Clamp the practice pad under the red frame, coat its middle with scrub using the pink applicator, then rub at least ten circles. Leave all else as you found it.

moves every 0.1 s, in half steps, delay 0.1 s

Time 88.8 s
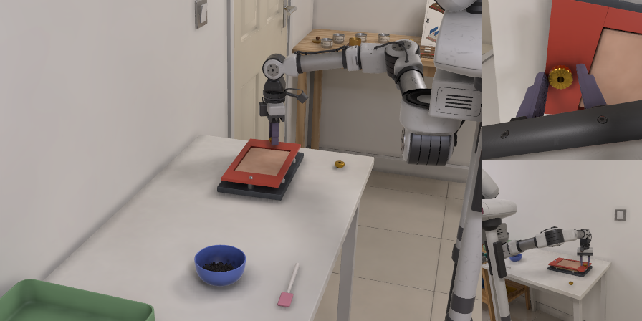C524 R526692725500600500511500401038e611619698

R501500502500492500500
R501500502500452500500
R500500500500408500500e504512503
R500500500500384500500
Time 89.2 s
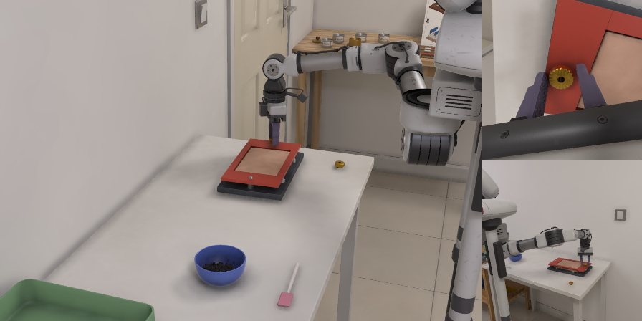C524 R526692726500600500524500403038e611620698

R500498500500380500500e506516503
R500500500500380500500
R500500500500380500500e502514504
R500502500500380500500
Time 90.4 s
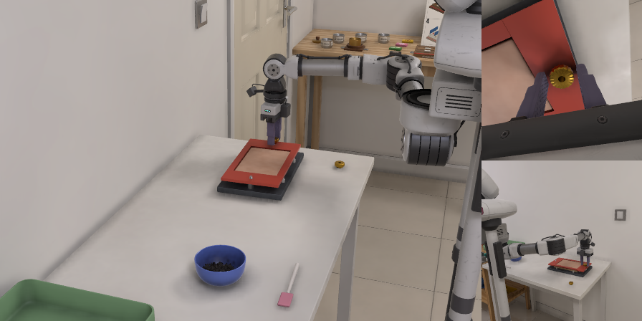C524 R526692726500600500530500595038e613630700

R500500500500380500500e504506500
R500502500500380500500
R500500500500380500500e498506501
R500500500499380498500
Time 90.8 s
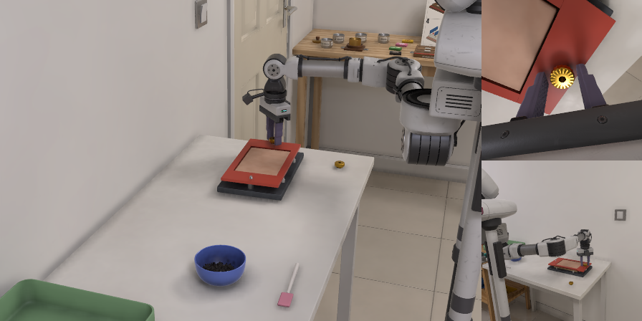C524 R526692726500600500447500585038e613633700

R500498500500380500500e496506502
R500500500500380500500
R500500500500380500500e498506501
R500502500500378500500
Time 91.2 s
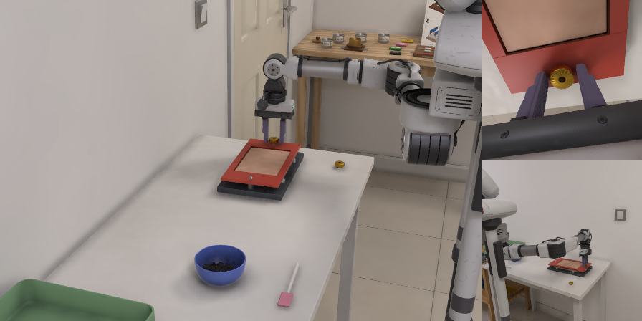C524 R526692726500600500401500514038e613634700

R500500500500378500500e498502501
R500500500500380500500
R500500500500388500462
R500502500500428500500e498504501
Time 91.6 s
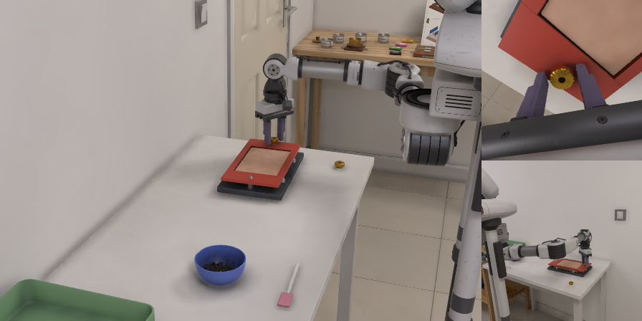C524 R526692726500600500426500433038e613636701

R500500500500472500500
hold
hold
hold
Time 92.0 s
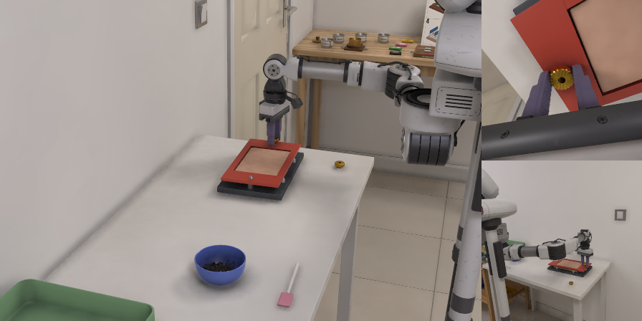C524 R526692726500600500451500413029e613636701

R500498500500508500500
R500498500500548500500
R500500500500592500500e502496499
R500500500500616500500
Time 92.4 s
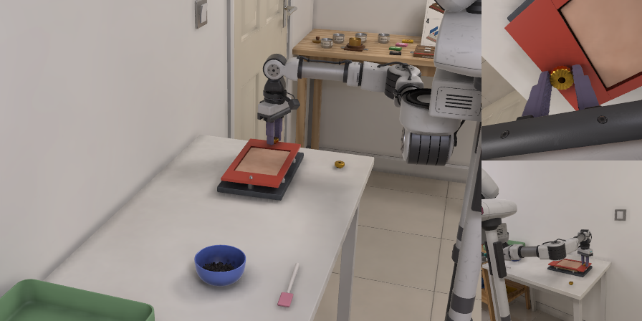C524 R526692726500600500432500426029e613636701

R500500500500620500500e497490499
R500498500500620500500
R502498499500620500500e502490499
R502498499500622500500
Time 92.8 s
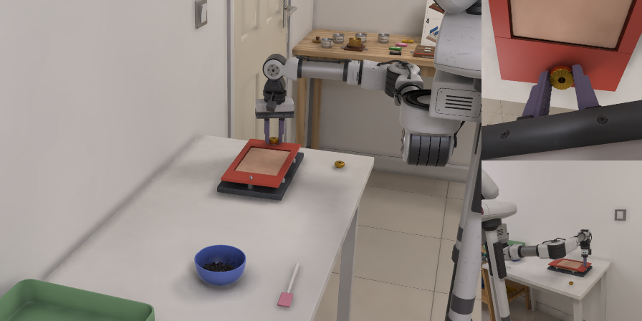C524 R526692726500600500400500503029e612635700

R502498499500622500500e504486498
R502498499502620499500
R502498499502620499500e499486498
R502498499500620500500
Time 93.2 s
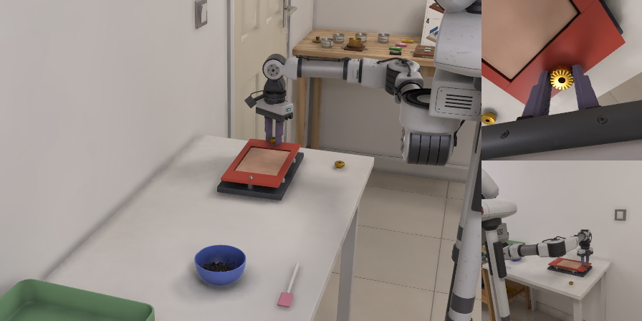C524 R526692726501600500438500579029e612633700

R502498499501620502500e502488499
R502498499502620499500
R502498499502622499500e499486498
R502498499502622499500
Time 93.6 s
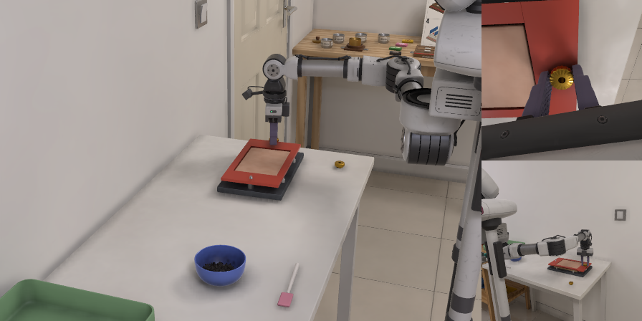C524 R526692726500600500520500598029e612631700

R502498499500620500500e501484497
R502498499500620500500
R502498499500620500500e496480497
R501498497502620499500
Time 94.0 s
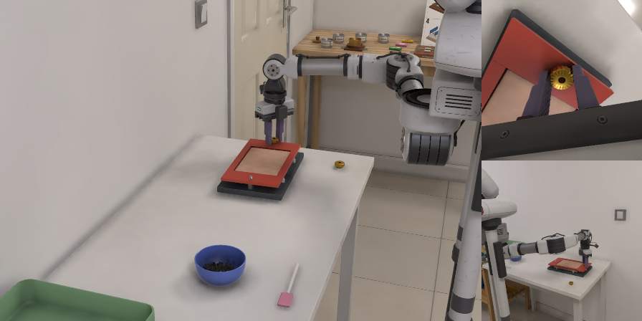C524 R526692726500600500588500547029e612629700

R501498497502620499500e498482496
R501498497500620500500
R501498497500620500500e500482496
R501498497500622500500
